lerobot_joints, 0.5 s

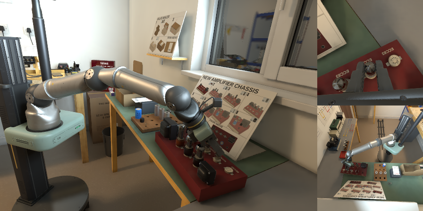R joints 2 66 -34 36 61 52 -48, 887 -106 96, 65 18 -74, 26 -97 0, 19. Torso joints 368. Base. Camera 818 -647 411, -24 91 -33, 96 28 6
{"j1.pos": 2.1, "j2.pos": 65.6, "j3.pos": -33.7, "j4.pos": 35.5, "j5.pos": 61.1, "j6.pos": 52.1, "j7.pos": -48.3, "grip.pos": 17, "t1.pos": 367.6, "forward.pos": 0.0, "left.pos": 0.0, "turn_left.pos": 0.0}

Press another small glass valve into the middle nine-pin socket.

{"j1.pos": 1.8, "j2.pos": 65.5, "j3.pos": -33.8, "j4.pos": 36.2, "j5.pos": 61.1, "j6.pos": 51.5, "j7.pos": -48.2, "grip.pos": 0, "t1.pos": 367.6, "forward.pos": 0.0, "left.pos": 0.0, "turn_left.pos": 0.0}
